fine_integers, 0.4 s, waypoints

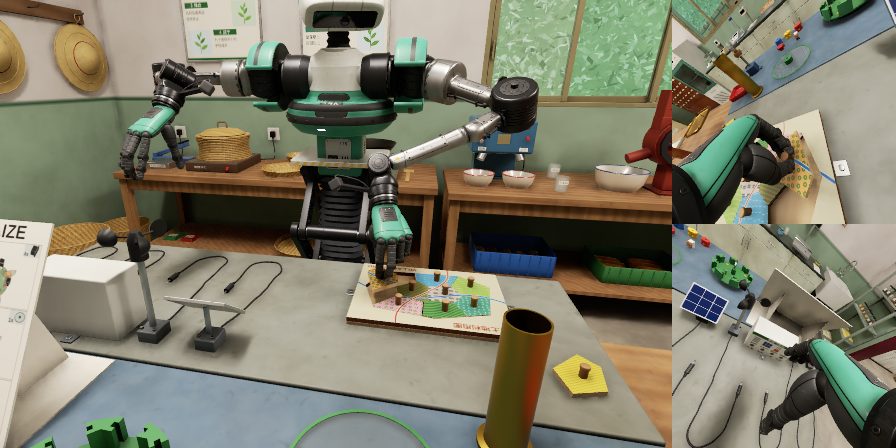R 431 -317 264, 1 1 -100, 98 -21 0, 96, tips 15 -12 123, 21 106 124, 4 106 125, -13 107 122, -28 104 102. L 435 184 69, 3 0 -100, -94 -35 -3, 6, tips 15 -36 125, 24 -55 126, 6 -58 125, -10 -41 64, -22 -40 57. Base. Camera 1170 254 445, -91 -21 -35, -22 97 -1
43069,-31730,26406,-24379,-19799,-124,9600,1496,-1203,12306,2110,10564,12424,396,10632,12533,-1254,10668,12163,-2814,10435,10223,43515,18350,6947,-25657,17805,-336,585,1502,-3556,12458,2373,-5515,12554,596,-5767,12515,-984,-4087,6381,-2161,-3985,5693,0,0,0

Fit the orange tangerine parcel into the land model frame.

43069,-31691,26402,-24379,-19799,-122,9600,1492,-1201,12307,2112,10562,12425,393,10631,12533,-1256,10666,12163,-2815,10434,10224,43515,18350,5547,-25652,17856,-305,187,1534,-3876,12306,2349,-5367,12443,592,-5648,12523,-988,-4092,6381,-2139,-3988,5676,37,-3,-3
